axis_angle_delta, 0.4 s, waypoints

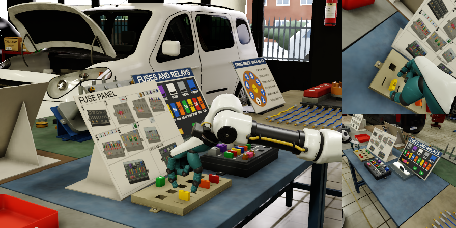R 647 -201 58, 0 0 -100, 88 -48 0, 24, tips 15 19 124, 15 75 126, 6 43 75, -10 40 66, -21 39 60. Base. Camera 590 918 457, 8 -98 -19, -100 -8 1

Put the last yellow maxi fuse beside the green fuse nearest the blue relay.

position: -0.1 -0.1 -1.2; rotation: 0.54 -0.84 0.01 0.2; gripper: 2.2; thumb: 0.0 0.3 0.0; index: 0.0 -0.3 0.0; middle: 0.0 0.0 -0.1; ring: 0.0 0.0 0.0; little: 0.0 0.0 0.0
base: 0.0 0.0 0.0
